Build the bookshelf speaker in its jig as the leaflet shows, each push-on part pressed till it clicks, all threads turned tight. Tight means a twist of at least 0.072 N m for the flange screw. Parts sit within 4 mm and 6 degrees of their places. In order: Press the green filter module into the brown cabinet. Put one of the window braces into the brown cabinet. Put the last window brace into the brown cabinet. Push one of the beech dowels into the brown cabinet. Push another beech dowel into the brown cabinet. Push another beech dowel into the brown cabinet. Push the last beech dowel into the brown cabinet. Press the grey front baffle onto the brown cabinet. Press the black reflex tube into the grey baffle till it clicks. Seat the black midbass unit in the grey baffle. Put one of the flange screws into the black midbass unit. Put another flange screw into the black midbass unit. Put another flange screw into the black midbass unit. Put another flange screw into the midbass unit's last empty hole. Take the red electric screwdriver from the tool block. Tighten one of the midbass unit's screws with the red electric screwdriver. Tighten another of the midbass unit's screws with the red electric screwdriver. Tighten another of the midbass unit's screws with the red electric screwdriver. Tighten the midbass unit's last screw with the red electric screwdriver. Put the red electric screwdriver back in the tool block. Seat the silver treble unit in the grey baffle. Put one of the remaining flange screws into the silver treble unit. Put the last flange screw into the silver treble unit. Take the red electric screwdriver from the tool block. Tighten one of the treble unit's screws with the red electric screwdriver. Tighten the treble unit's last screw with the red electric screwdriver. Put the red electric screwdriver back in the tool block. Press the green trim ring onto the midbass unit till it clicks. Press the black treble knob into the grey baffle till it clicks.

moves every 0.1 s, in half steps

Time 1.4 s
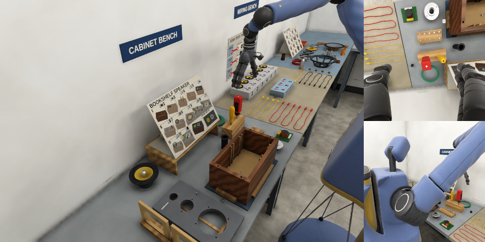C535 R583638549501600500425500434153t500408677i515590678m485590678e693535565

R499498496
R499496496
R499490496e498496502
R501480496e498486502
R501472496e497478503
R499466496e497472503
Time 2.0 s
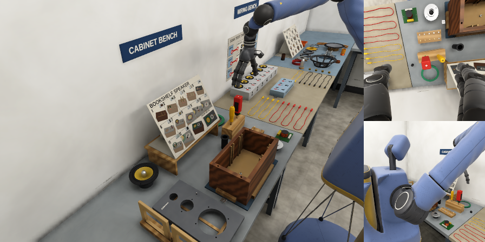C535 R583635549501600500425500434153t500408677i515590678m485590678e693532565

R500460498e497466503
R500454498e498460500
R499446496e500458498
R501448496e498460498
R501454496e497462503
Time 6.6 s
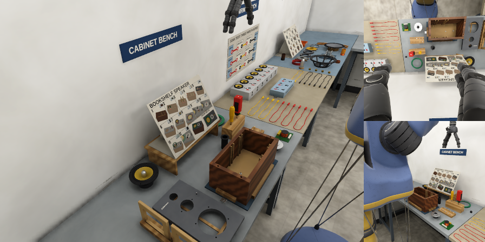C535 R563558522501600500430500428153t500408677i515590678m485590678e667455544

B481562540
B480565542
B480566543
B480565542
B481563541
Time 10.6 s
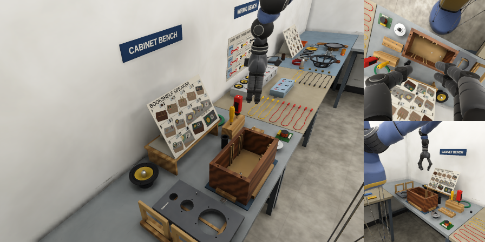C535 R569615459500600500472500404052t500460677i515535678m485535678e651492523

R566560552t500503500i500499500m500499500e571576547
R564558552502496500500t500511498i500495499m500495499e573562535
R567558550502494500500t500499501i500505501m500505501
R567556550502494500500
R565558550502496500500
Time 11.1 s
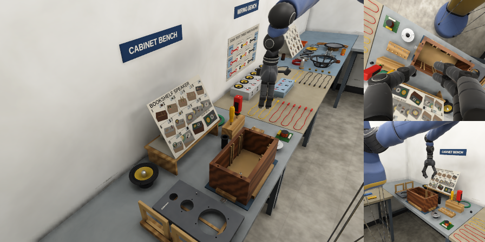C535 R586632474500600499476499403042t500467676i515531677m485531677e672511533

R564560552502496498500e584564520
R564560552502496498500e588564517
R564558552502496500500
R564558552502494500500e602594509
R566558552502494500500
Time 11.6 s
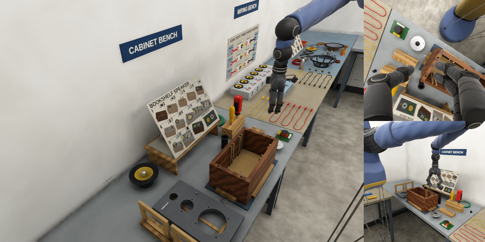C535 R605650490500600499481499402048t500464677i515534678m485534678e695530537

R567558550502496500500
R565558550502496500500
R564560552502496498500
R564558552502494498500
R563562549
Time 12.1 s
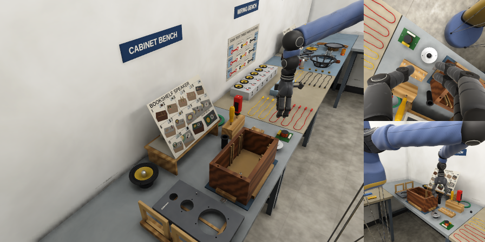C535 R621665503500600499485499401048t500464677i515534678m485534678e720549534

R561564547502496500500
R559566547504496501500
R559568547504496501500
R554572542502496500500
R548578539502496500500e544532477
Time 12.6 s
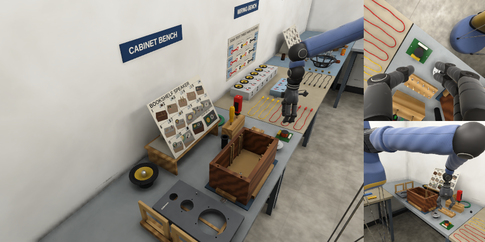C535 R638686518500600499490499401048t500464677i515534678m485534678e737560527

R541584533502496500500e525522486
R532584526
R520574514
R508556503
R502530498502500502500
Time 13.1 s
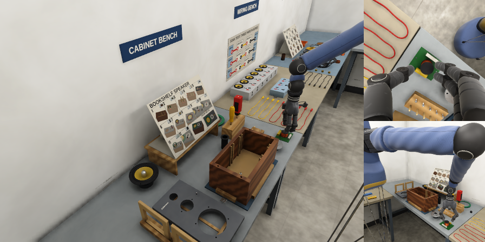C535 R645707524501600500492500400048t500464677i515534678m485534678e734560529

hold
hold
hold
hold
hold
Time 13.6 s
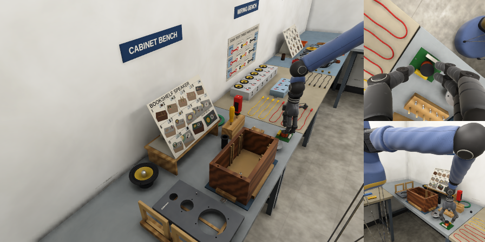C535 R645708524500600500492500400048t500464677i515534678m485534678e735560528

R499496496
R497494493
hold
hold
hold
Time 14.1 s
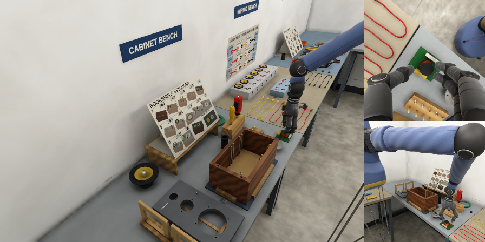C535 R645708524500600500492500400048t500464677i515534678m485534678e734560528

R495508493500498500500
R491520490
R491526492500498500500e470496511
R499526496e483502505
R502514498e494504501
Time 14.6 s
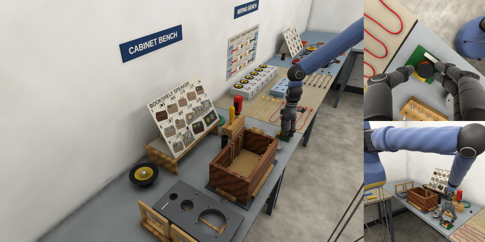C535 R643714523500600500493500400048t500464677i515534678m485534678e728559531

R502502498e500502500
hold
Rt500504500i500496500m500496500
Rt500505500i500495500m500495500
Rt500505500
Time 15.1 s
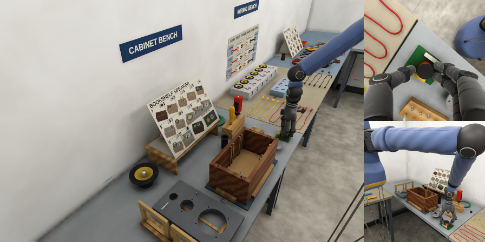C535 R643714523500600500493500400040t500468677i515531678m485531678e728559531

Rt500505500i500495500m500495500
Rt500505500i500496500m500496500
Rt500505500i500496500m500496500
Rt500500499i500495500m500501500
Rt500506498i500496499m500496499
Rt500517494i500489496m500487496
Rt500522492i500486495m500484495
Ri500486495
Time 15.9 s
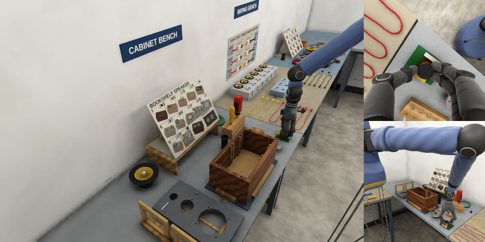C535 R643715523500600500493500400030t500473676i515526678m485526678e728559531

Ri500485495
Rm500484495
Rt500520492
hold
Rt500521492i500484495m500483495
Rt500522492i500483495
Ri500483494m500482494
R503494496t500523491i500482494
Rm500481494
Rt500524491i500481494
R500496498t500524490i500481493
Rt500525490m500480493
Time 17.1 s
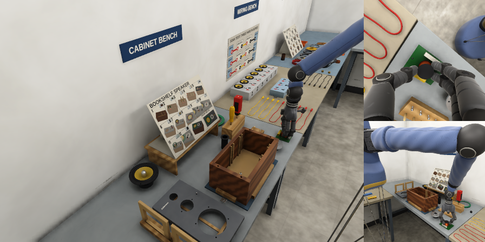C535 R644714523500600500493500400029t500474676i515526678m485526678e728559531

R500482498i500480493m500479493
R499458496t500526489i500479493
R495432491
R489410484t500527488i500478492m500478492
R478402474e517494495
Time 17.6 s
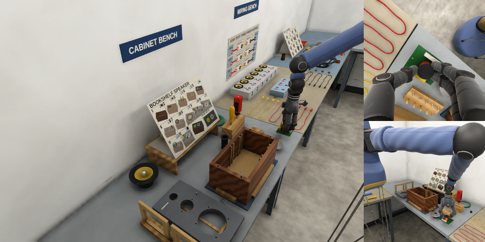C535 R642699521499600500493500400029t500475676i515525678m485526678e736560528

R464406461
R450414451
R439424443
R434434436
R431446429
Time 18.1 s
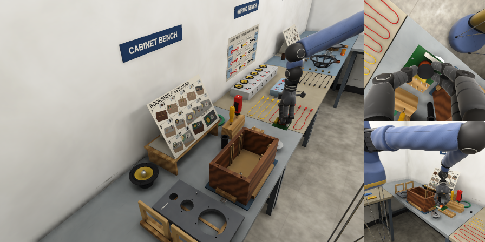C535 R629681509500600500493500400029t500475676i515526678m485526678e727556532

R429454427
R428460425498502500500
R426466422e405500524
R426470422e395500519
R426476422e386488515
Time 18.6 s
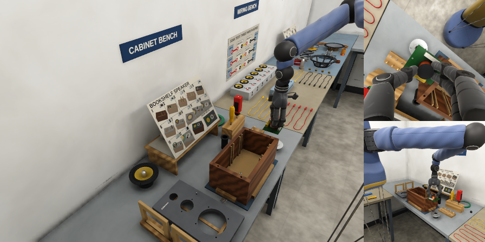C535 R607671487500600500492500400029t500475676i515525678m485526678e698552539

R422476424e379478510
R424482420e378484503
R424482420e381488498
R424482422500502500500e378486491
R424482422e381488486
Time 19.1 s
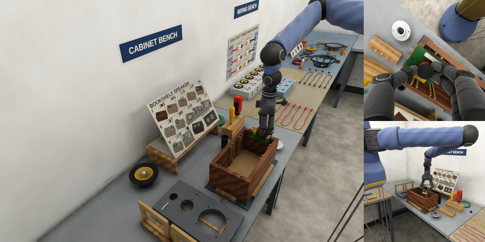C535 R589667469500600500491500400029t500475676i515525678m485526678e661546539

R424482422e386490480
R424484420498500502500e389490473
R424484422e392488467
R424488422e391484461
R426496422e388468452
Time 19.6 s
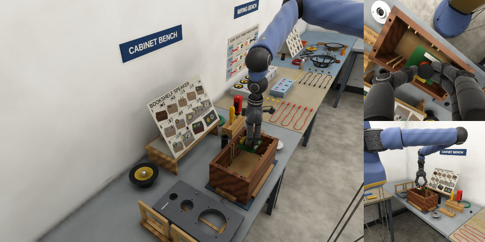C535 R566665447500600500491500400029t500475676i515526678m485526678e627542530

R431510429e397478450
R447528444e425510463
R468548464500502502500e453536478
R487568484e475554490
R497588493e487568496
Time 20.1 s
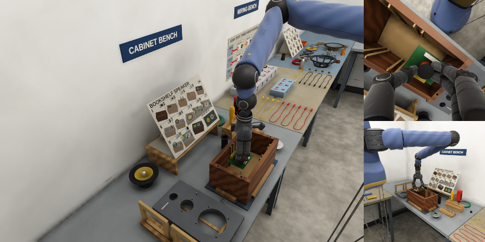C535 R555678437500600500490500401029t500475676i515526678m485526678e606545520

R502590498e497576504
R502572498
R502544498e511548506
hold
hold
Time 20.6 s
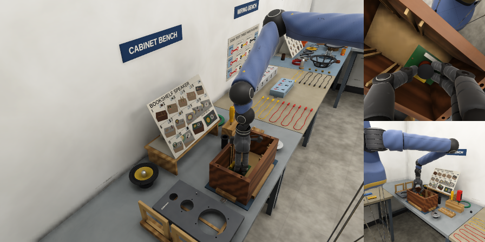C535 R555692437500600500490500400029t500475676i515526678m485526678e605559520

hold
hold
R497516495
R493536493
R495546495
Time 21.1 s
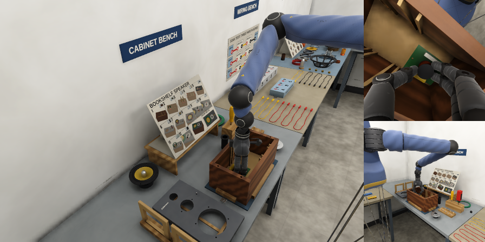C535 R554697436500600500490500400029t500475676i515526678m485526678e604562519

R498546498
R502538498t500526489
R503526496e498514498
R501516496e500508500
R500512498
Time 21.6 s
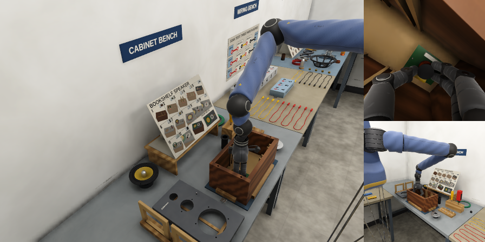C535 R554705436500600500490500400029t500475676i515526678m485526678e603567518

hold
R502504500
hold
hold
R502508498
R502514498
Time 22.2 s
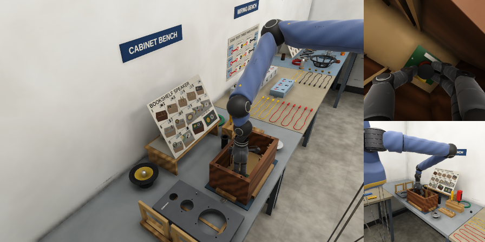C535 R554706436500600500490500400029t500475676i515526678m485526678e603568518

R502518498
R502518498
R502516498
R502514498
R502504498
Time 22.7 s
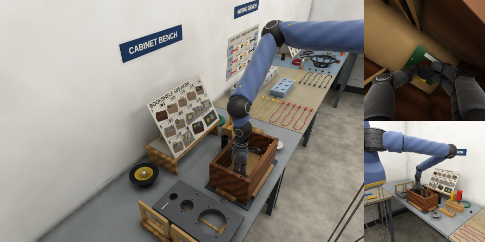C535 R554707436499600499490499400029t500475675i515525677m485526677e603569518

R502496500
R502494498
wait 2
R502496498t500514495i500489497m500489497
Rt500500499i500499500m500499500
Rt500499500i500501500m500501500
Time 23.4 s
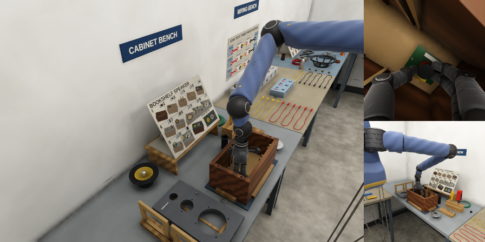C535 R554707436499600499490499400032t500473676i515527678m485528678e603569518

Rt500498500i500502500m500502500
Rt500497500i500503500m500503500
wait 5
Rt500499500i500501500
Rt500498501
R501500496i500501500
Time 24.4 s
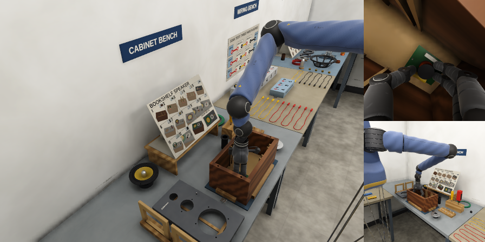C535 R554707436500600500490500400040t500469676i515531678m485531678e603569518

hold
Rt500499500i500501500
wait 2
R500470498i500502501
R500440498e507458509
R500412498i500501500
